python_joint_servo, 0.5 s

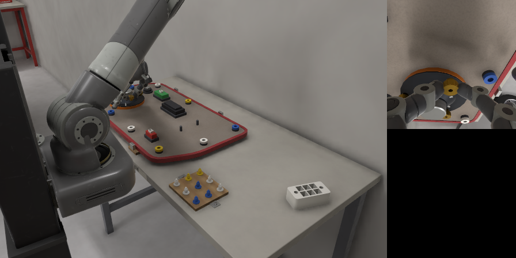R joints -9 46 58 103 -45 46 -127, 370 515 961, -11 33 -94, -98 -21 4, 17, tips 0 -23 175, 30 95 176, 0 18 178, -30 95 176. Torso joints 763. Base. Camera -54 -757 1516, 44 76 -48, 86 -51 -2
arm.servo_j([-0.154, 0.797, 1.011, 1.797, -0.788, 0.811, -2.217])
arm.gripper.move(0.017)
arm.move_thumb(0.000, -0.023, 0.175)
arm.move_index(0.030, 0.095, 0.176)
arm.move_middle(0.000, 0.018, 0.178)
arm.move_ring(-0.030, 0.095, 0.176)
torso.move(0.763)
base.move(0.000, 0.000, 0.000)

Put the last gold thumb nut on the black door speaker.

arm.servo_j([-0.244, 0.869, 0.994, 1.716, -0.821, 0.837, -2.266])
arm.gripper.move(0.003)
arm.move_thumb(0.000, -0.005, 0.168)
arm.move_middle(0.000, -0.010, 0.164)
